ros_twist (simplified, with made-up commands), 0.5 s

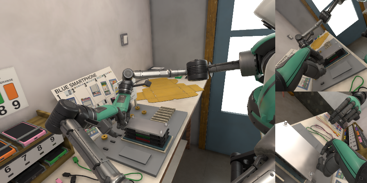R 568 70 87, 1 4 -100, -18 98 3, 3, tips 17 34 106, 18 58 108, 7 45 63, -10 43 56, -22 42 51. L 505 201 166, 0 -35 -94, 1 94 -35, 17, tips 15 -31 125, 23 -63 125, 6 -63 125, -10 -41 66, -21 -39 59. Base. Camera 198 558 494, 47 -79 -38, -87 -48 -9

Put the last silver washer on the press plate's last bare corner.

right_twist: {linear: {x: 0.000, y: 0.000, z: 0.000}, angular: {x: 0.00, y: 0.00, z: 0.00}}
right_gripper: {position: 0.005}
right_thumb: {thumb_x: -0.001, thumb_y: -0.012, thumb_z: 0.004}
right_index: {index_x: -0.002, index_y: 0.014, index_z: 0.005}
right_middle: {middle_x: 0.000, middle_y: 0.000, middle_z: 0.000}
right_ring: {ring_x: 0.000, ring_y: 0.000, ring_z: 0.000}
right_little: {little_x: 0.000, little_y: 0.000, little_z: 0.000}
left_twist: {linear: {x: 0.000, y: 0.000, z: 0.000}, angular: {x: 0.00, y: 0.00, z: 0.00}}
left_gripper: {position: 0.017}
left_thumb: {thumb_x: 0.000, thumb_y: 0.000, thumb_z: 0.000}
left_index: {index_x: 0.000, index_y: 0.000, index_z: 0.000}
left_middle: {middle_x: 0.000, middle_y: 0.000, middle_z: 0.000}
left_ring: {ring_x: 0.000, ring_y: 0.000, ring_z: 0.000}
left_little: {little_x: 0.000, little_y: 0.000, little_z: 0.000}
cmd_vel: {linear: {x: 0.000, y: 0.000}, angular: {z: 0.000}}
